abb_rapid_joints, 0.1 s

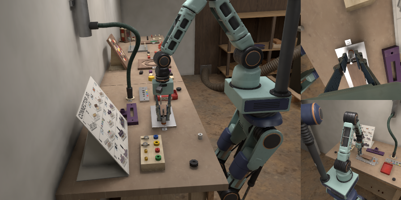R joints -5 28 5 119 -5 32 -76, 444 69 917, 0 0 -100, 100 0 0, 28. Torso joints 398. Base. Camera 515 1208 1503, -1 -92 -40, -100 3 -5
MoveAbsJ [-4.7,28.4,5.5,119.2,-4.7,32.4,-76.3], vmax, fine, tool0;
g_MoveTo 28.1;
Set_torso [397.9];
Set_base [0.0,0.0,0.0];

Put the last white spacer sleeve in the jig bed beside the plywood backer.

MoveAbsJ [-4.8,25.2,6.1,118.3,-4.2,36.5,-76.0], vmax, fine, tool0;
